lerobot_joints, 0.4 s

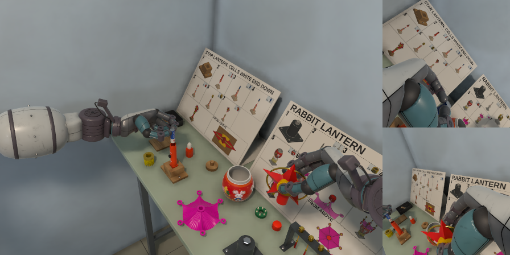R joints 37 61 -26 110 82 -47 39, 660 -254 273, -2 71 -71, 100 3 0, 28, tips 21 31 153, 29 79 154, 6 80 154. L joints 55 47 -61 83 152 -22 -7, 770 119 178, -2 -99 -15, -99 1 10, 0, tips 24 -44 134, 27 -72 136, 9 -56 79. Torso joints 545. Base. Camera 156 -290 770, 69 39 -61, 49 -87 0
{"right_j1.pos": 36.9, "right_j2.pos": 60.7, "right_j3.pos": -25.5, "right_j4.pos": 109.9, "right_j5.pos": 82.4, "right_j6.pos": -47.2, "right_j7.pos": 38.9, "right_grip.pos": 23, "right_thumb_x.pos": 20.8, "right_thumb_y.pos": 31.4, "right_thumb_z.pos": 153.0, "right_index_x.pos": 29.4, "right_index_y.pos": 79.5, "right_index_z.pos": 154.4, "right_middle_x.pos": 6.0, "right_middle_y.pos": 79.9, "right_middle_z.pos": 154.4, "left_j1.pos": 54.6, "left_j2.pos": 46.5, "left_j3.pos": -61.2, "left_j4.pos": 82.8, "left_j5.pos": 152.2, "left_j6.pos": -22.2, "left_j7.pos": -6.8, "left_grip.pos": 0, "left_thumb_x.pos": 23.8, "left_thumb_y.pos": -43.7, "left_thumb_z.pos": 133.7, "left_index_x.pos": 26.8, "left_index_y.pos": -71.7, "left_index_z.pos": 136.3, "left_middle_x.pos": 8.7, "left_middle_y.pos": -56.2, "left_middle_z.pos": 78.8, "t1.pos": 545.5, "forward.pos": 0.0, "left.pos": 0.0, "turn_left.pos": 0.0}

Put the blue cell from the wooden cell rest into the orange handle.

{"right_j1.pos": 36.8, "right_j2.pos": 60.6, "right_j3.pos": -25.6, "right_j4.pos": 109.8, "right_j5.pos": 82.4, "right_j6.pos": -47.2, "right_j7.pos": 38.8, "right_grip.pos": 11, "right_thumb_x.pos": 23.4, "right_thumb_y.pos": 54.3, "right_thumb_z.pos": 147.0, "right_index_x.pos": 29.1, "right_index_y.pos": 63.8, "right_index_z.pos": 149.3, "right_middle_x.pos": 6.5, "right_middle_y.pos": 71.5, "right_middle_z.pos": 151.0, "left_j1.pos": 53.2, "left_j2.pos": 45.6, "left_j3.pos": -59.1, "left_j4.pos": 81.7, "left_j5.pos": 151.0, "left_j6.pos": -23.4, "left_j7.pos": -6.2, "left_grip.pos": 0, "left_thumb_x.pos": 26.7, "left_thumb_y.pos": -59.6, "left_thumb_z.pos": 125.7, "left_index_x.pos": 29.6, "left_index_y.pos": -57.1, "left_index_z.pos": 127.9, "left_middle_x.pos": 8.8, "left_middle_y.pos": -56.3, "left_middle_z.pos": 78.7, "t1.pos": 546.1, "forward.pos": -0.1, "left.pos": 0.0, "turn_left.pos": 0.0}
